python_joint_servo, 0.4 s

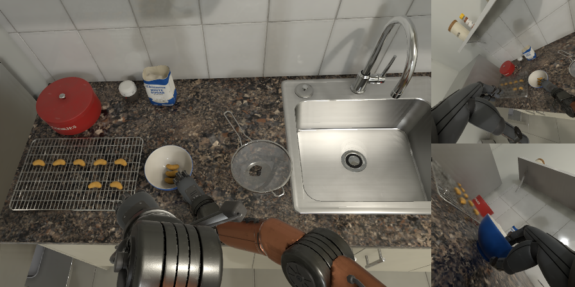R joints 7 94 0 49 10 -42 -27, 752 -156 43, 60 -10 -79, 78 -12 61, 19, tips 13 24 105, 18 54 105, 3 56 106, -10 54 102. L joints -36 33 -6 81 -42 49 49, 550 -32 460, 0 0 -100, -100 0 0, 81, tips 13 10 103, 18 -89 104, 3 -89 105, -11 -90 102. Torso joints 326. Camera 375 -33 924, 40 -29 -87, -69 -72 -7
right.servo_j([0.120, 1.639, 0.008, 0.854, 0.176, -0.733, -0.478])
right.gripper.move(0.019)
right.move_thumb(0.013, 0.024, 0.105)
right.move_index(0.018, 0.054, 0.105)
right.move_middle(0.003, 0.056, 0.106)
right.move_ring(-0.010, 0.054, 0.102)
left.servo_j([-0.636, 0.576, -0.101, 1.416, -0.734, 0.857, 0.855])
left.gripper.move(0.081)
left.move_thumb(0.013, 0.010, 0.103)
left.move_index(0.018, -0.089, 0.104)
left.move_middle(0.003, -0.089, 0.105)
left.move_ring(-0.011, -0.090, 0.102)
torso.move(0.326)

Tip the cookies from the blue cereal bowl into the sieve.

right.servo_j([0.122, 1.655, 0.007, 0.827, 0.174, -0.722, -0.477])
right.gripper.move(0.002)
right.move_thumb(0.013, 0.033, 0.105)
right.move_index(0.018, 0.044, 0.106)
right.move_middle(0.003, 0.047, 0.106)
right.move_ring(-0.010, 0.046, 0.102)
